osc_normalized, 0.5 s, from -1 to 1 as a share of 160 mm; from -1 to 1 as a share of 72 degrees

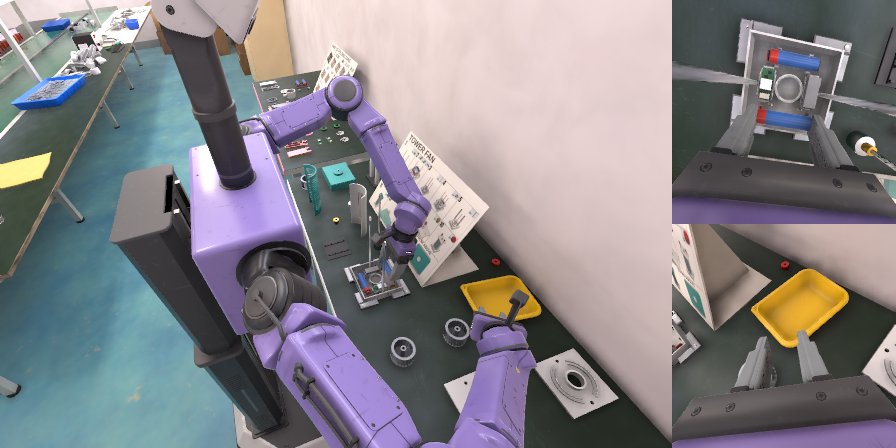R 509 -259 109, 51 58 -64, 75 -66 0, 34. L 377 -1 56, -26 0 -96, 2 100 -1, 64. Base. Camera 82 -530 812, 19 70 -69, 94 -33 -7

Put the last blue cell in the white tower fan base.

[0.000, 0.000, 0.000, 0.000, 0.000, 0.000, 0.27, 0.007, 0.006, -0.073, 0.000, 0.000, 0.000, -0.15, 0.000, 0.000, 0.000]
